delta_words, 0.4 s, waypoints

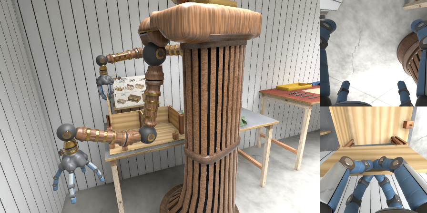R -429 316 1333, 1 100 -2, -51 -1 -86, 8, tips 0 -13 176, 12 -3 176, -2 14 176, -14 3 177. L -449 605 737, 0 100 0, -20 0 98, 195, tips 0 110 179, 110 0 179, 0 -110 179, -110 0 179. Base. Camera 683, -2 30 96, 100 7 0

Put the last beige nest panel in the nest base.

R left 20 down 9 near 7 ccw 1 close 8t494528479i469521474m520463468r538478466 L right 0 tipaway 0 B500500500
